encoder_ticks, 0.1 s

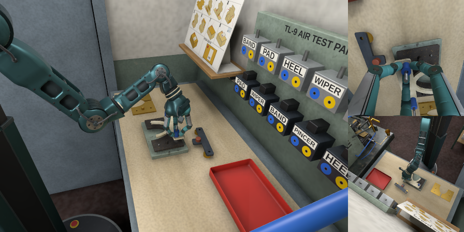R joints -35 24 93 -32 -92 -134, 490 215 95, 0 -1 -100, -94 34 0, 20, tips 0 -18 152, 16 9 153, -16 9 153. Torso joints 749. Base. Camera 519 -482 655, -5 82 -57, 100 7 1
1651,2322,3111,1686,1006,524,20,0,-18,152,16,9,153,-16,9,153,749,0,0,2048

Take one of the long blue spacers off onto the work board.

1651,2322,3111,1686,1006,524,3,0,-15,151,12,7,150,-12,7,151,749,0,0,2048
